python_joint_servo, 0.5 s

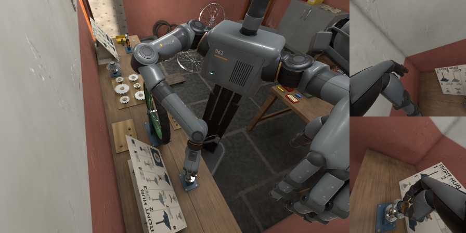R joints 87 32 -101 99 -136 52 -91, 486 65 167, 1 1 -100, 94 34 1, 14, tips 12 32 123, 25 59 125, 6 65 123, -13 40 59. L joints 78 76 -34 111 82 -99 50, 561 232 641, 0 0 -100, -100 0 0, 96, tips 17 13 122, 29 -106 123, 6 -107 125, -18 -107 121. Torso joints 804. Base. Camera 757 112 892, -53 -32 -79, -56 83 5
right.servo_j([1.525, 0.557, -1.765, 1.723, -2.379, 0.915, -1.585])
right.gripper.move(0.014)
right.move_thumb(0.012, 0.032, 0.123)
right.move_index(0.025, 0.059, 0.125)
right.move_middle(0.006, 0.065, 0.123)
right.move_ring(-0.013, 0.040, 0.059)
left.servo_j([1.367, 1.326, -0.593, 1.932, 1.431, -1.725, 0.872])
left.gripper.move(0.096)
left.move_thumb(0.017, 0.013, 0.122)
left.move_index(0.029, -0.106, 0.123)
left.move_middle(0.006, -0.107, 0.125)
left.move_ring(-0.018, -0.107, 0.121)
torso.move(0.804)
base.move(0.000, 0.000, 0.000)

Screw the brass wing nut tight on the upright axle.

right.servo_j([1.489, 0.447, -1.699, 1.648, -2.346, 1.213, -1.326])
right.gripper.move(0.000)
right.move_thumb(0.023, 0.049, 0.117)
right.move_index(0.024, 0.048, 0.121)
right.move_middle(0.006, 0.064, 0.122)
right.move_ring(-0.013, 0.042, 0.057)
left.servo_j([1.362, 1.330, -0.591, 1.932, 1.432, -1.721, 0.869])
base.move(0.000, 0.000, 0.001)
